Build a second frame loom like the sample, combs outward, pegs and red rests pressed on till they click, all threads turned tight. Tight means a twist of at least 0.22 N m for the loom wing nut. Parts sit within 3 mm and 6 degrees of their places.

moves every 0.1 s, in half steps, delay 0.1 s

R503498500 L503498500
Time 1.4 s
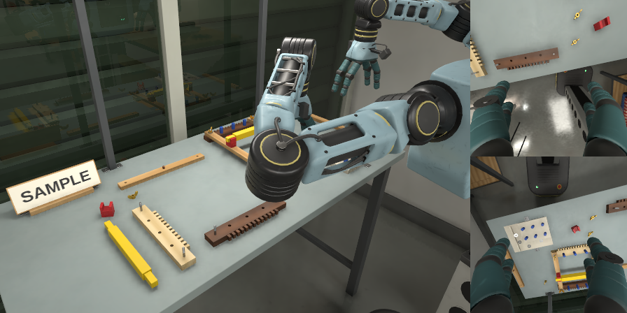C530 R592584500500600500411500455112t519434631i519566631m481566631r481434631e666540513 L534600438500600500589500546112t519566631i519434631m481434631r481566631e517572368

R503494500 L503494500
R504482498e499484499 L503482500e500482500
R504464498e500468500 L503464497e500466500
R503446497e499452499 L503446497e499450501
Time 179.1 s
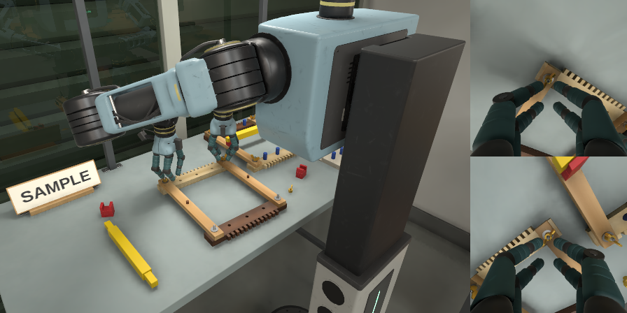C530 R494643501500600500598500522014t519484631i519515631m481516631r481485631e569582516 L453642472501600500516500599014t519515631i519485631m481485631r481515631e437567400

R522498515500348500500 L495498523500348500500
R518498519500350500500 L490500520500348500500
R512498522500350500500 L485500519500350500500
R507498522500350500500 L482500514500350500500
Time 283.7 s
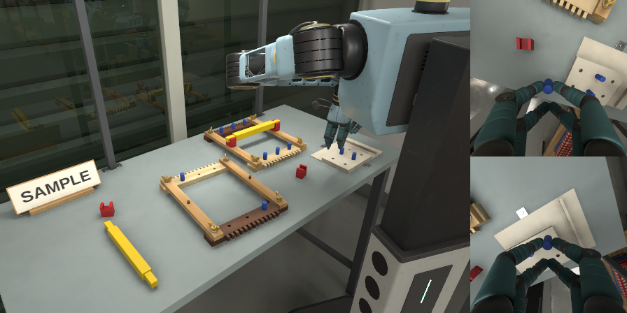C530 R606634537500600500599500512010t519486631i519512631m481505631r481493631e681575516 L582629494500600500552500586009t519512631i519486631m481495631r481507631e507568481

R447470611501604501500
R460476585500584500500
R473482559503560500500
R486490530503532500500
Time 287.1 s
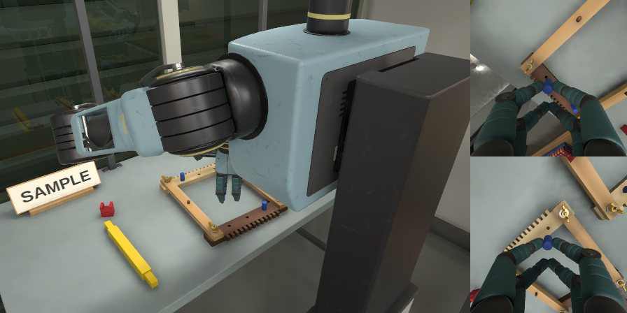C530 R485634493501600500599499488010t519486631i519512631m481505631r481493631e561576486 L499631428500600500513500599009t519512631i519486631m481495631r481507631e435569387

R506560503 L521574495
R503532500 L510560495
R500514497 L503542494
L500522497
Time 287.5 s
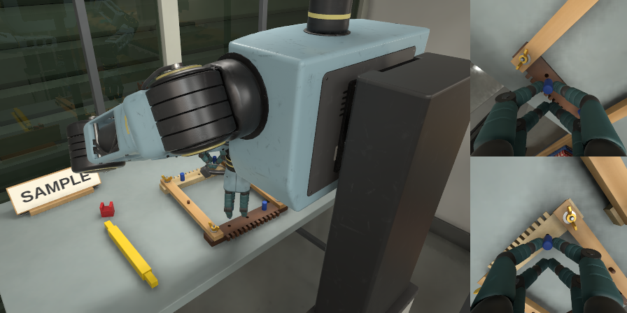C530 R485646493500600500599500488010t519486631i519512631m481505631r481493631e560579483 L503644427500600499512501599009t519512631i519486631m481495631r481507631e439575388

L500510497
hold
hold
hold
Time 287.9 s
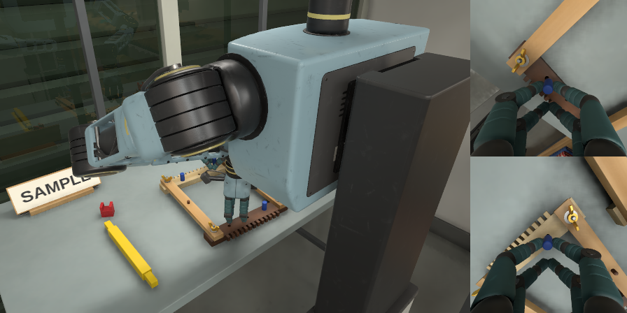C530 R485647493499600500599500488010t519486631i519512631m481505631r481493631e560579483 L503646427500600500512500599009t519512631i519486631m481495631r481507631e439576388

hold
R500498497 L500500497499500501500
R500498494 L501500499497500503500
R500502494
R501506496 L500502500
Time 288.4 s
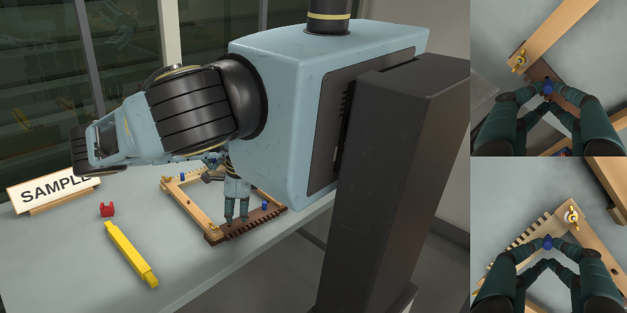C530 R485646493499600500599501488010t519486631i519512631m481505631r481493631e560579483 L503647427499600499512501599009t519512631i519486631m481495631r481507631e440576388

R501508499 L499506499
R501508499 L500510497
R501506499 L500512497
L501510499
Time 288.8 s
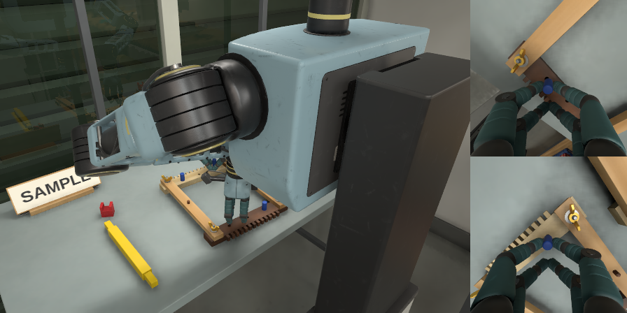C530 R485648493499600500599501488010t519486631i519512631m481505631r481493631e560580483 L503647427499600498512502599009t519512631i519486631m481495631r481507631e440577388

L501508499
L501506499
hold
hold
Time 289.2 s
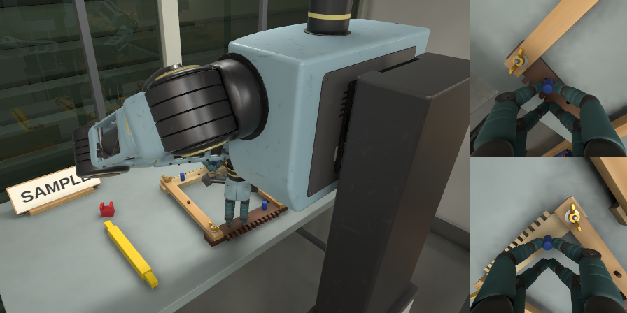C530 R485648493499600500599501488009t519486631i519512631m481505631r481493631e560580483 L503649427499600498512502599009t519512631i519486631m481495631r481507631e441577388

hold
Rt500507497i500488495m500489494r500510495 L501504499t500493497i500511495m500510494r500490495
Rt500513494i500479489m500480488r500519489 L501508499t500487493i500521490m500519488r500481489
R501504499t500520490i500470482m500471480r500528481 L501514499t500480489i500530482m500528480r500472481
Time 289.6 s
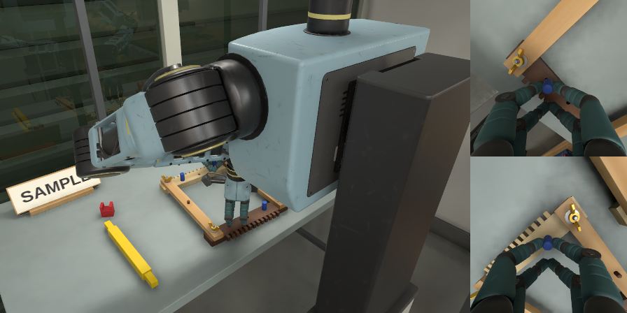C530 R485648493499600500599501488008t519487630i519511631m481504631r481493630e560580483 L503649427499600498512502599008t519511630i519487631m481496630r481507630e441577388

R500508497r500528481 L500518497t500481490i500531482m500528481r500472481
R501512499500500503500i500470482 L499520499
R500516500 L499520499499500499500t500484492r500472482
R500518500
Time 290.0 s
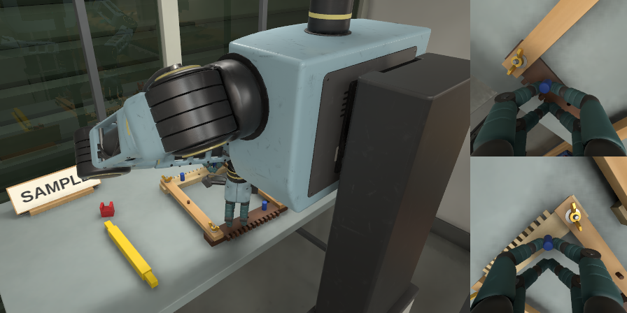C530 R485649492499600500599501488007t519488630i519511630m481504630r481494630e560580482 L503650427498600499512502599006t519508628i519486631m481496630r481506630e441578388

R500518500 L501518499
hold
L500514500
R500504500 L500504500t500490495i500524485
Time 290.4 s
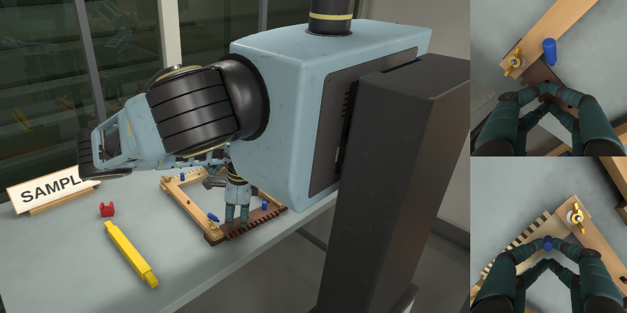C530 R485651493498600500599502488007t519488630i519511630m481504630r481494630e560581482 L503652427498600498512502599000t519503626i519493628m481496630r481506630e441578388

R501500499 L500500500t500490495
L500498500t500505505i500499502m500500501r500498501
R500500500
L500498497t500503504i500501502
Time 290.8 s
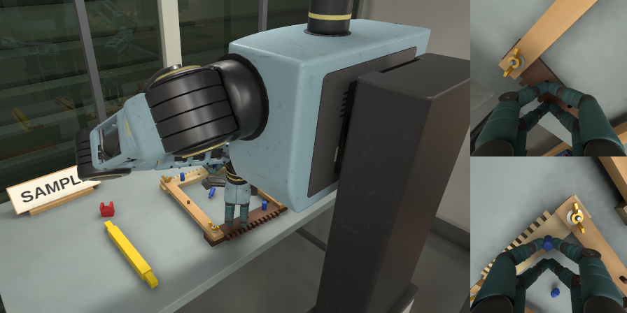C530 R485651493498600500599502488007t519488630i519511630m481504630r481494630e560581482 L503651427499600498513502599000t519505628i519492630m481495631r481507631e441578388

Lt500498502i500503501
Lt500499500i500501500m500504499r500497499
R501498499 L501500499t500491496i500514493m500517492r500483492
Lt500483490i500525484m500527483r500472483
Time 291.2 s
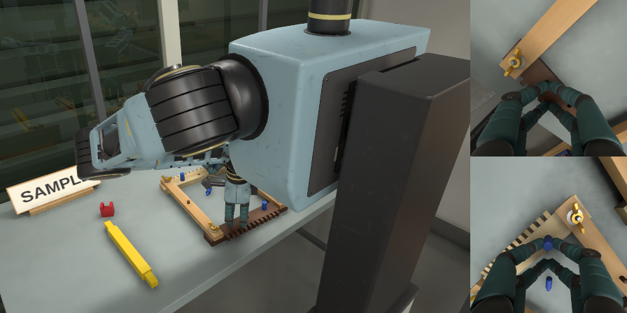C530 R485651493498600500599502488007t518488630i519511630m481504630r481494630e560581482 L503651427499600498513502599000t519507631i519493631m481494632r481507632e441578388

Lt500480488i500530480m500531478r500467478
Lt500482489i500528481r500469479
Lt500483489i500527481m500529478r500470478
Lt500488492i500521486m500523484r500476484
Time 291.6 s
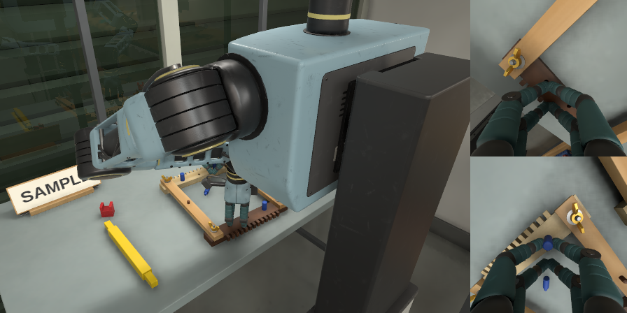C530 R485651493498600500599502488007t518488630i519511630m481504630r481494630e560581482 L503651427499600498512502599000t519505630i519495630m481495631r481505631e441578388

Rt500515494i500474486m500476485r500524486 Lt500494496i500512493m500514491r500486491
R500500497t500512495i500478488m500479487r500520488 L500500497503500500500t500501500i500501499m500504497r500496497
Rt500507497i500487494m500488494r500512494 Lt500503500i500499499m500501498r500499498
Rt500501499i500499499m500499499r500501499 Lt500508501i500493501m500494500r500506500
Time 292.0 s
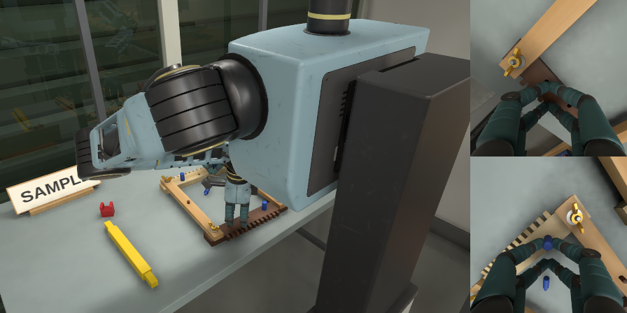C530 R485651493498600500599502488008t518487630i519511630m481504630r481494630e560581482 L503651427499600498513502599000t519507630i519494630m481494631r481506630e441578388

Rt500499500i500502500m500502500r500498500 Lt500513501i500486501m500486500r500514500
Rt500497500i500504500m500504500r500497500 Lt500513502i500485502m500484501r500517501
R501500499t500493500i500506500m500511500r500490500 Lt500508501i500489501r500512501
Rt500492500i500507500m500512500r500490500 Li500495500m500494500
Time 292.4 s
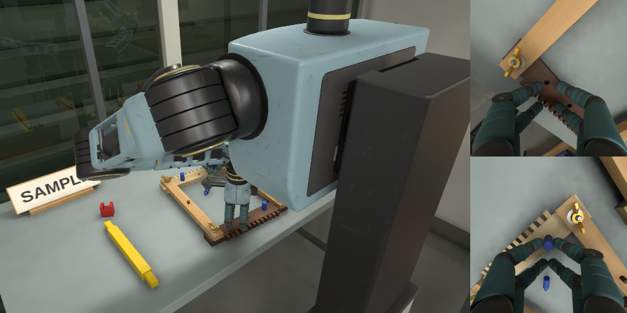C530 R485651492498600500599502488014t518484630i519514630m481507631r481491630e560581482 L503651427499600499513501599022t519520631i519481631m481481631r481519631e441578388

Rt500497500i500504500 Li500499500m500499500r500501500
Rm500506500 Lt500499500
R501490499501500499500t500502501r500498501 L501490499m500501500r500499500
R501472499 L501472499i500501500m500501500
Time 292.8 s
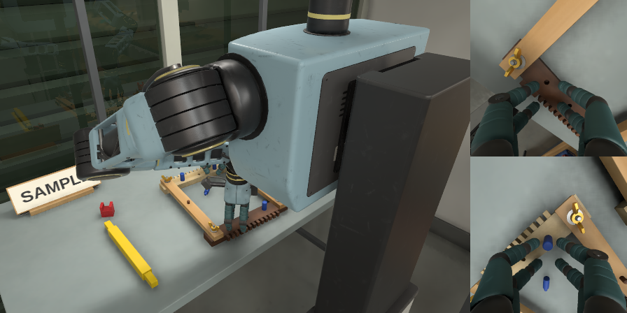C530 R485651493498600500599502488023t518480630i519519631m481518631r481482631e560581482 L503651427499600499512501599026t519521631i519479631m481478631r481522631e441578388

R501456499 L501454499m500501500r500499500
R500450497r500499500 L500448497m500501500r500499500
R500458497i500500501 L500454497m500501500
R500474497 L497472492501500499500t500499500i500501500m500501500r500499500
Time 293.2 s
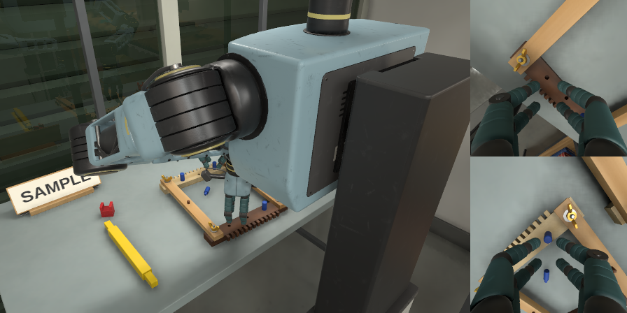C530 R485644493499600501599501488022t518481631i519519631m481519631r481481631e561579484 L503644427499600499512501599025t519521631i519480631m481479631r481521631e440576388

R501488499t500505500i500496500m500496500r500505500 L495488490504500498500t500495500i500505500m500505500r500495500
R501496499500500497500i500495500
R500498500t500506500i500495500m500496500r500505500 Lt500495500i500505500m500505500r500495500
Rt500506500i500495500m500496500r500505500 Lt500495500i500505500m500505500r500495500
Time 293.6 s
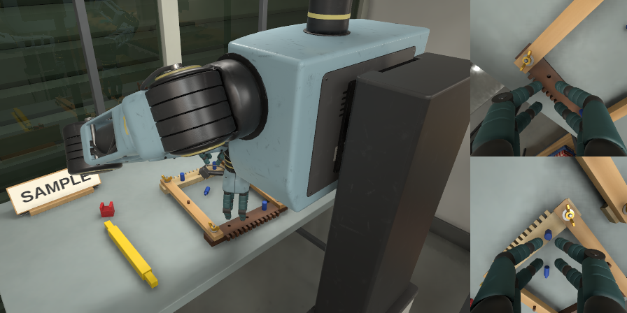C530 R485642493500600500599500488014t518486631i519515631m481516631r481485631e561578484 L502642426500600501512499599015t519516631i519484631m481484631r481516631e438575387

Rt500505500i500495500m500496500r500505500 Lt500495500i500505500m500505500r500495500
Rt500506500i500495500m500496500r500505500 Lt500495500i500505500m500505500r500495500
Rt500506500i500495500m500496500r500505500 Lt500495500i500505500m500505500r500495500
Rt500505500i500495500m500496500r500505500 Lt500495500i500505500m500505500r500495500
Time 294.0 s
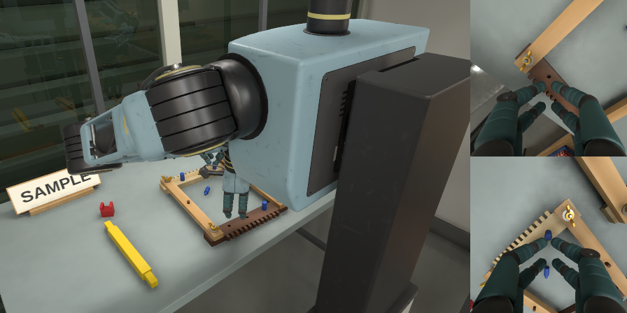C530 R485642493500600500599500488003t518492631i519511631m481512631r481489631e560578484 L502642426500600501512499599005t519510631i519489631m481489631r481511631e438575387

R503498497i500495500m500496500r500505500 L500498497t500495500i500505500m500505500r500495500
R515486492i500495500m500496501r500504500 L488488492i500505500m500505500r500495500
R533472484500498500500m500496500 L474476484t500497499i500504499m500503499r500497499
R568466467500496500500t500502499i500497499m500499500r500502499 L443472470t500495498i500507497m500506498r500494498
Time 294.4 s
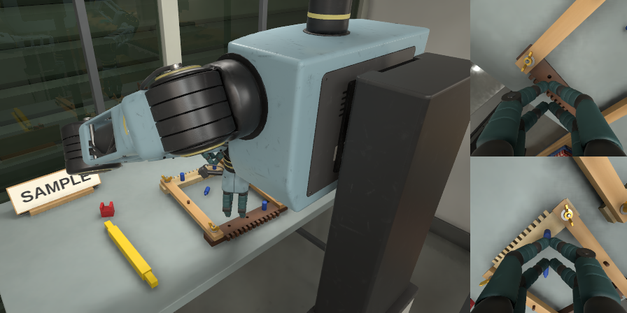C530 R487640492500600500599500488000t518494632i519507632m481508632r481494632e563577485 L500640425500600501512499599000t519506632i519493632m481493631r481507631e436574385

R601470452500494500500t500505498i500494497m500496498r500506498 L414476454500502500500
R632474439499492499500 L386484441
R647478431499490499500i500493497m500495498r500506498 L370488432500504500500
R648478430499490499500m500496498r500505498 L362490428
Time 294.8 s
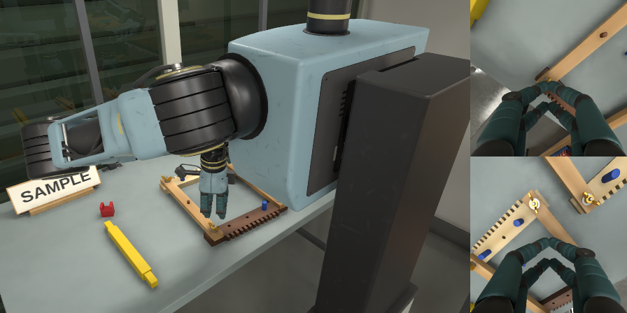C530 R503636485499600501600501492000t518495632i519507632m481508631r481495631e576577487 L486637418500600501513499599000t519506631i519493631m481494631r481506631e428569375

R641480431499490499500i500494497 L358490427499504501500
R615484445497492497500 L358490427499504501500i500506497
R582490461t500504498 L357490428499504501500t500496498i500505497
R544494478 L357490428499504501500
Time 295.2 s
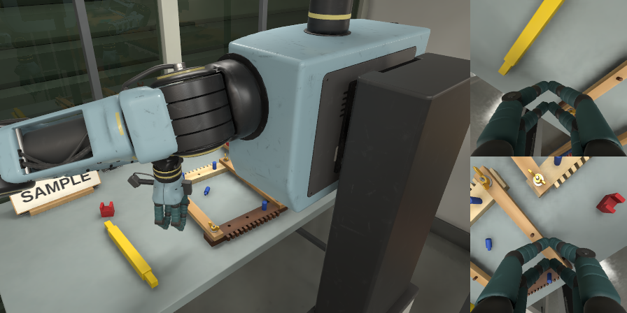C530 R527633474499600501600501497000t518495632i519507632m481508631r481495631e602569486 L459635404500600501516498599000t519505631i519493631m481494631r481506631e421557341

R521498489 L357490428
Rt500503498m500495498r500505497 L365490431499502501500t500497499
L378490437m500505498r500495498
L406492452499502501500t500498499i500505498
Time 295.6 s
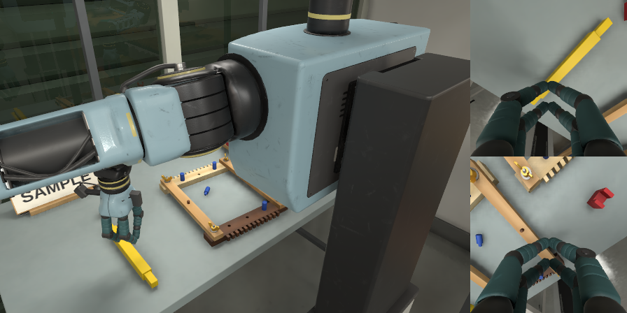C530 R529632473500600500600500498000t518495631i519507631m481508631r481495631e604568486 L438634393501600501517499599000t519505631i519493631m481494631r481506631e424551325

Rm500496498 L435494467m500504498r500496498
Ri500495498r500504498 L465496482
Rt500503499
hold
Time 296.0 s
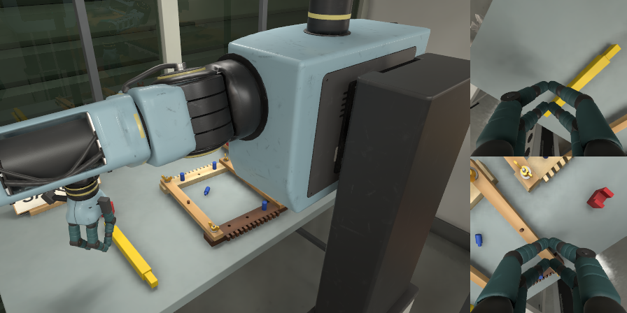C530 R529632473500600500600500498000t518495631i519507631m481508631r481495631e604568486 L427633388500600501518499598000t519506631i519493631m481493631r481506631e428548317

Lm500504498r500496498
Rt500503498
hold
Li500504498
Rt500502499i500496498
R501500501 L503498500
Rr500504498
Ri500496498 Lt500498499
hold
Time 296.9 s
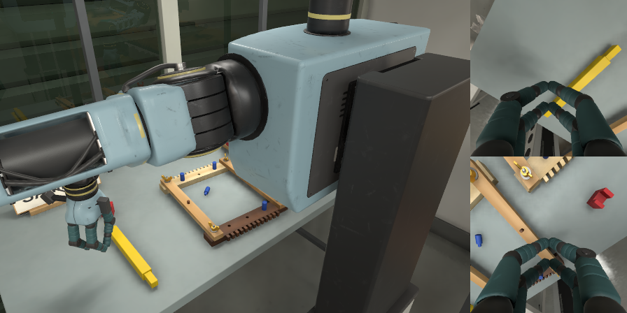C530 R529633473500600500600500498000t518494631i519507631m481508631r481495631e604568486 L427633388500600501518499598000t519505631i519493631m481493631r481506631e428548317

Rm500497498
hold
Lm500503498r500497498
Rt500499500i500499499m500499500r500501499
Rt500485504i500513504m500512504r500487504 Lt500498499
Rt500470506i500534506m500532506r500465506
Rt500453503i500547504m500545504r500446502
Rt500454497i500548498m500547498r500451498
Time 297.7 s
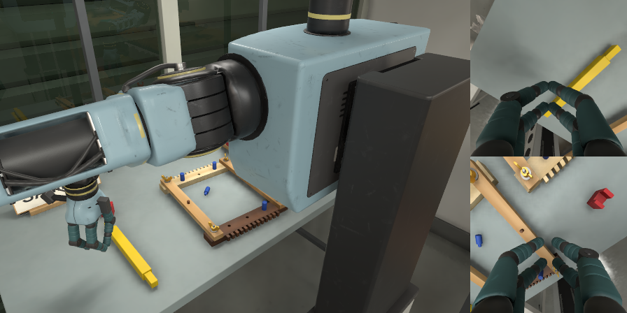C530 R529633473500600500600500498022t518480635i519518634m481519634r481484634e604568486 L427633388500600501518499598000t519506631i519493631m481493630r481506630e428548317

Ri500534494m500533494r500466494
Rt500485495
Rr500493497
Rm500503499
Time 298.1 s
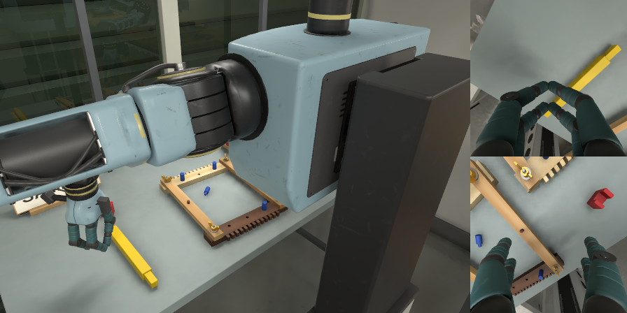C530 R529633473500600500600500498112t518435632i519564633m481564632r481436632e604568486 L427633388500600501518499598000t519506631i519493631m481493630r481506630e428548317

R499498499t500510500i500490500m500490500r500510500
R489498498t500512500i500488500m500488500r500512500 Lt500499498i500503498
R469498496500504500500t500511500i500489500m500489500r500511500
R443500491500508500500t500511499i500491499m500490499r500510499 Lt500499499
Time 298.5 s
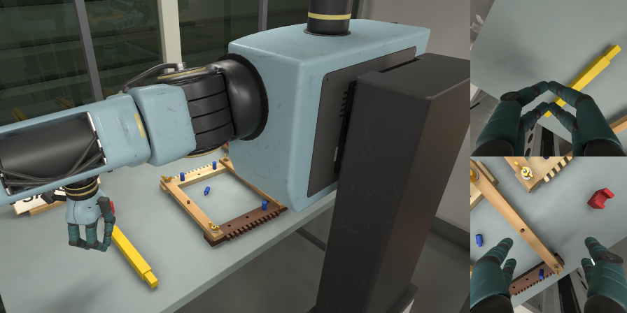C530 R528632473500600500600500498102t518442632i519560632m481559632r481441632e603569486 L427633388500600501518499598000t519506631i519493631m481493630r481506630e428548317

R419500488501510501500t500511500i500490500m500489500r500511500
R402500486501510501500t500511494i500490499m500489496r500511496 Lt500498500i500503499
R395498485501512501500t500513487i500489494m500488490r500511490
R390498484501512501500t500516482i500489488m500485484r500515484
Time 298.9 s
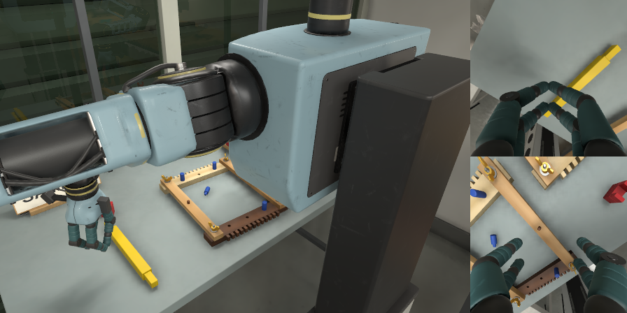C530 R516633472501600500600499493077t518455630i519548632m481546631r481454631e591575487 L427633388500600500518500598000t519507630i519493630m481493630r481506630e428548317

R390498484501512501500t500513486i500484483m500485484r500515484
R390498484500512503500t500510490i500486485m500488487r500512487
R392498485500512503500t500509495i500489488m500491491r500509491
R392498485500514503500t500505497i500492492m500492495r500508495
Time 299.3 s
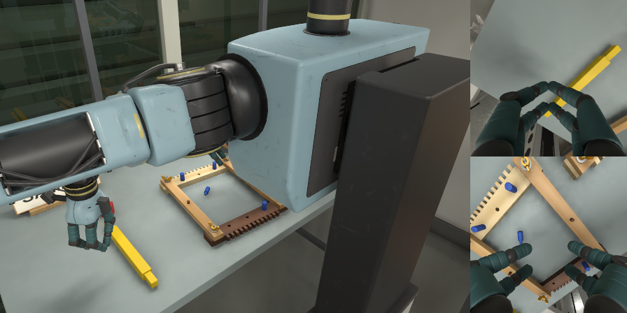C530 R497632469501600500599499486042t518473612i519531617m481529614r481471614e572580485 L427633388500600500518500598000t519506630i519493630m481493630r481506630e428548317

R407516488501512501500i500493496m500498498r500502498
R440548491t500502500i500498498m500497499r500503499 Li500504499
R474580495t500501500i500499499m500499499r500501499
R496596499t500502499i500497498m500496498r500504498
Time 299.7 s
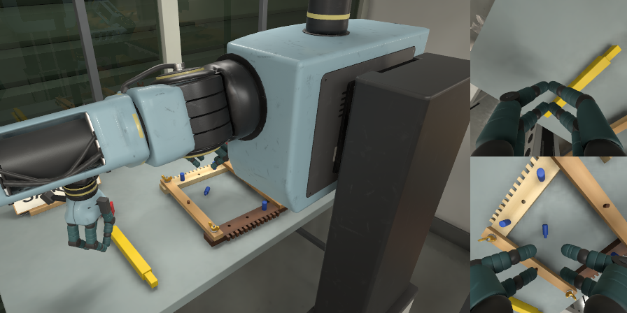C530 R481635467501600500598499479029t519478609i519523609m481523609r481476610e556581481 L427633388500600501518499598000t519506630i519493630m481493630r481506630e428548317

R504588501t500501500i500497500m500498500r500502500 L504498501
R504568501t500502499i500498499m500498499r500502499
R504542501t500500501i500499501m500500501r500501501
R503522500
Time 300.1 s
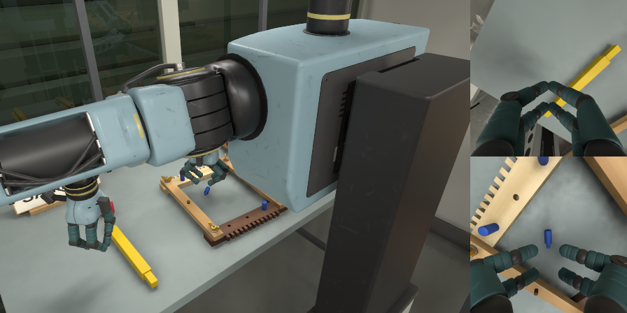C530 R480650467501600500598499479025t519480609i519521608m481521609r481479609e555585477 L427633388500600501518499598000t519506631i519493631m481493630r481506630e428548317

hold
hold
hold
R503498500
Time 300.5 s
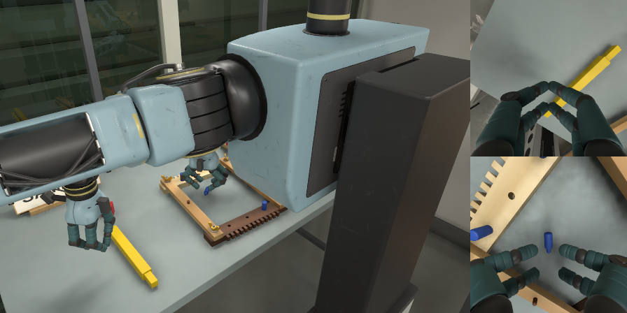C530 R480653467500600500598500479025t519479610i519520609m481521609r481480609e555586476 L427633388500600501518499598000t519506631i519493631m481493630r481506630e428548317

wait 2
R503508500
R503520500499498501500
R503532500499496501500
R503538500
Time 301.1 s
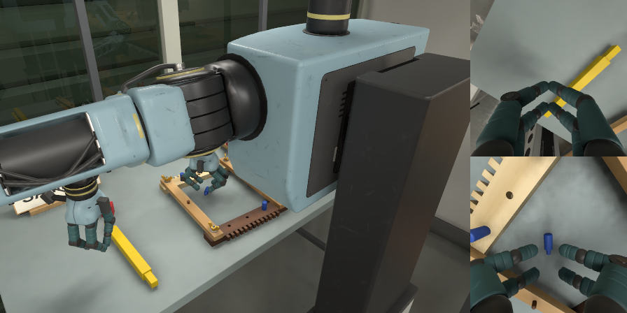C530 R480655467500600500598500479025t519479610i519520609m481521609r481480609e555586476 L427633388500600501518499598000t519506631i519493631m481493630r481506630e428548317

R503538500
R503534500
hold
R504510498
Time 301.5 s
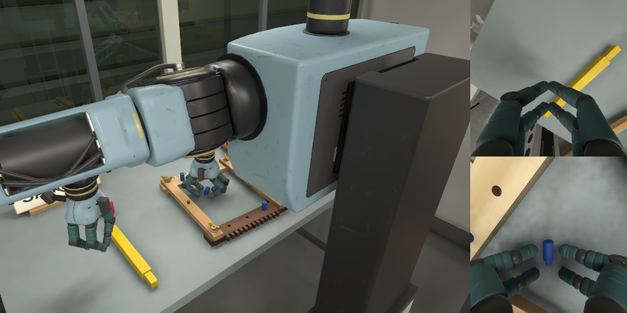C530 R480661467500600500598500480025t519479610i519520609m481521609r481480609e554588474 L427633388500600501518499598000t519506631i519493631m481493630r481506630e428548317

R504502498500500500500
Rt500505500i500495500m500495500r500505500
R503502500
Rt500505500i500495500m500495500r500505500
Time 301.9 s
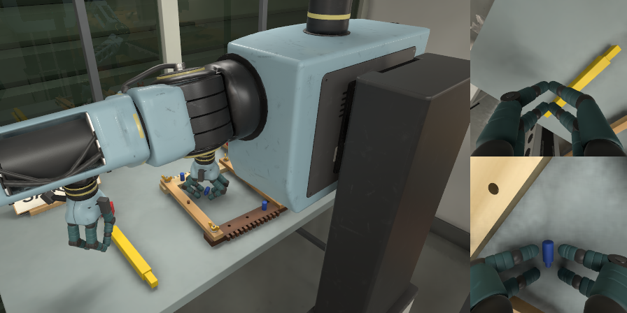C530 R480661466500600500598500480020t519482609i519518609m481519609r481482609e554588474 L427633388500600501518499598000t519506631i519493631m481493630r481506630e428548317

Rt500505500i500495500m500495500r500505500
Rt500505500i500495500m500495500r500505500
Rt500505500i500495500m500495500r500505500
Rt500499500i500501500m500495500r500505500
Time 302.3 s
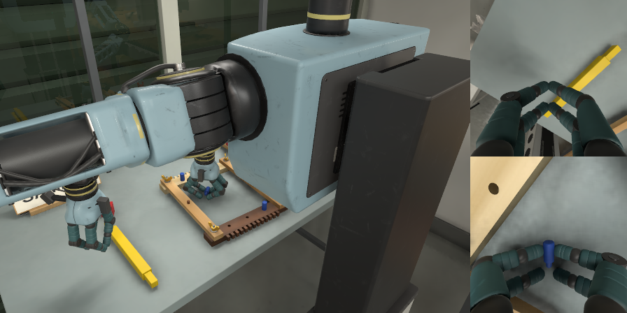C530 R480661467500600500598500480010t519487609i519513609m481513609r481488609e554588474 L427633388500600501518499598000t519506631i519493631m481493630r481506630e428548317

Rm500495500r500505500
Rm500495500r500505500
Rm500495500r500505500
Rt500501500i500499500m500500499r500500499
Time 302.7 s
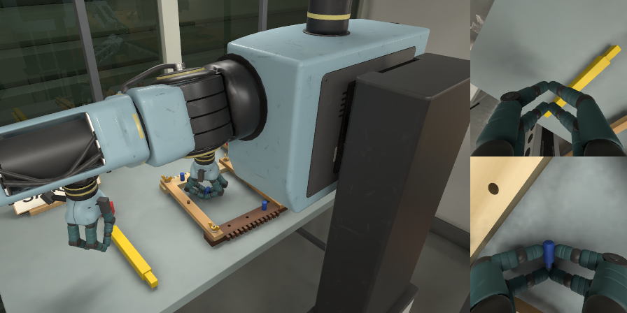C530 R480662467500600500598500480012t519486609i519514609m481507609r481493609e554588474 L427633388500600501518499598000t519506631i519493631m481493630r481506630e428548317

Rt500503499i500496499m500498498r500502498
Ri500496498m500498497r500502497
Ri500496498m500497498r500503498
hold
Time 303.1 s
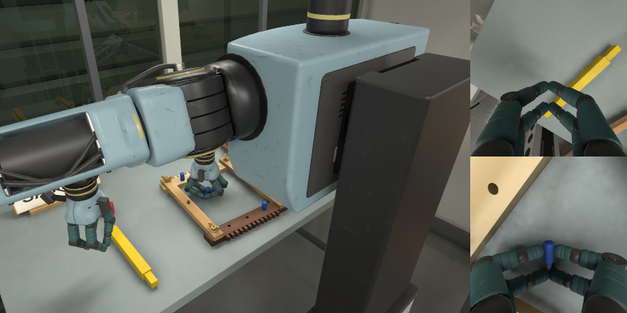C530 R480662467500600500598500480010t519487609i519513608m481507608r481494608e554588474 L427633388500600501518499598000t519506631i519493631m481493630r481506630e428548317

hold
R503486500
R503468500
R503438500
R503416500
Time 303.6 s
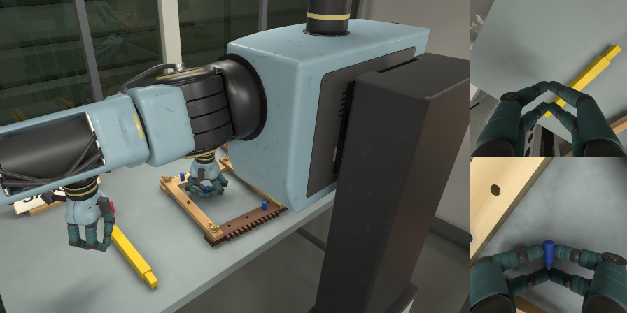C530 R480660467500600500598500480010t519487609i519513608m481507608r481494608e554587474 L427633388500600501518499598000t519506631i519493631m481493630r481506630e428548317

R500406497500502500500
R494412495500506500500
R484436488499518499500
R474462481499530499500
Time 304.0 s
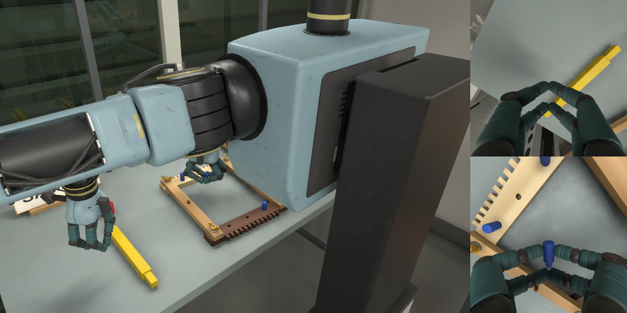C530 R479645466499600500598501479010t519487609i519513608m481507608r481494608e555584478 L427633388500600501518499598000t519506631i519493631m481493630r481506630e428548317

R469484474499540499500
R468494473500546500500
R468498473500550500500
R468498473500552500500e465512468
